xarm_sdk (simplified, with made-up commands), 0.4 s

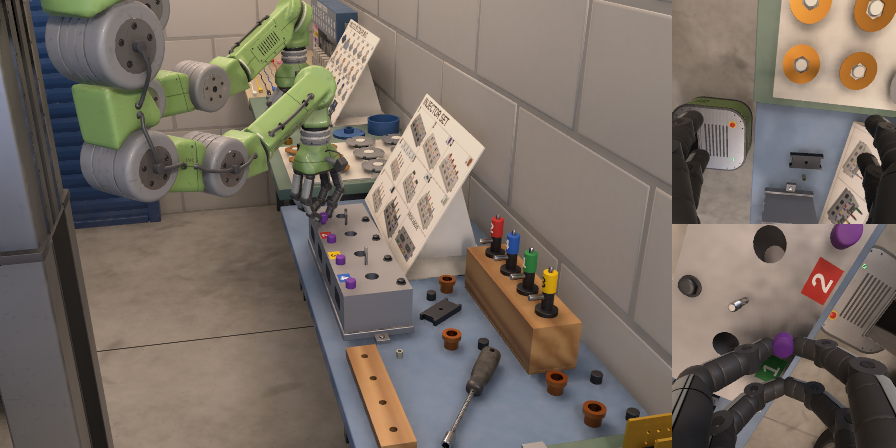R 407 154 106, 0 1 -100, -87 -49 0, 10, tips 18 -14 146, 18 13 145, -18 5 143, -18 -5 143. L 416 483 198, 0 0 -100, 100 9 0, 126, tips 18 74 147, 18 -74 147, -18 -74 147, -18 74 147. Base. Camera 199 -1192 682, 16 90 -41, 98 -19 -2
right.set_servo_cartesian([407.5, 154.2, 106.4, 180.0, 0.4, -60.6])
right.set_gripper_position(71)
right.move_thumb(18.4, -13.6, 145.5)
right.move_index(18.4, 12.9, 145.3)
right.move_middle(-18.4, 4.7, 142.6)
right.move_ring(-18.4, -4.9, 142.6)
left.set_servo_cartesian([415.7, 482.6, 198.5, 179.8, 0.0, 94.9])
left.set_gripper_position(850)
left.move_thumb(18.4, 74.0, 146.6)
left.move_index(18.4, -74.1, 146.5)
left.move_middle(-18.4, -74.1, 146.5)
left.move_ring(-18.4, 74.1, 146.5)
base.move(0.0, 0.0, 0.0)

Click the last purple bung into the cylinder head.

right.set_servo_cartesian([407.1, 152.5, 101.5, 179.9, 0.4, -60.6])
right.set_gripper_position(0)
right.move_thumb(18.4, 14.3, 129.1)
right.move_index(18.4, -28.2, 118.4)
right.move_middle(-18.4, -25.8, 120.7)
right.move_ring(-18.4, 25.7, 120.8)
left.set_servo_cartesian([415.8, 482.6, 198.5, 179.8, 0.0, 94.9])
base.move(-0.1, 0.1, 0.0)
